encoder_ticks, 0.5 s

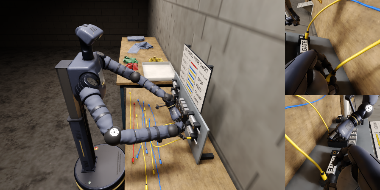R joints 48 54 -54 74 111 -45 -114, 654 -323 188, 69 2 -73, -3 100 0, 11, tips 18 29 106, 18 65 108, 6 43 74, -10 41 66, -21 39 60. L joints 64 -7 -84 32 92 -30 -77, 688 -118 98, 53 -1 -85, 2 100 0, 2, tips 18 -35 106, 18 -58 108, 6 -45 62, -10 -43 56, -22 -42 51. Torso joints 785. Base. Camera 320 -1067 989, 7 84 -54, 100 -7 1
2598,2667,1439,2893,3311,1539,749,11,18,29,106,18,65,108,6,43,74,-10,41,66,-21,39,60,2782,1972,1095,2416,3092,1711,1168,2,18,-35,106,18,-58,108,6,-45,62,-10,-43,56,-22,-42,51,785,0,0,2048

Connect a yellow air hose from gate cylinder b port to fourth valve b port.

2598,2666,1439,2892,3311,1538,748,11,17,28,107,18,65,107,6,44,74,-10,41,65,-21,39,60,2786,1969,1101,2408,3097,1706,1160,0,19,-53,96,22,-40,95,7,-45,63,-10,-43,56,-21,-42,51,785,0,0,2048
